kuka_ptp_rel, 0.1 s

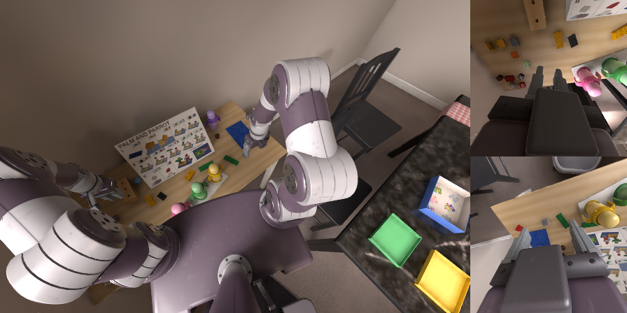R joints 9 0 57 100 0 22 157, 347 -232 259, 1 0 -100, -24 97 0, 80. L joints 36 3 65 82 0 30 -36, 330 382 245, 0 -1 -100, 0 -100 1, 24. Torso joints 830. Base. Camera 2 -20 936, 44 -15 -89, -32 -95 0

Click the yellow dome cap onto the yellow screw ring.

END
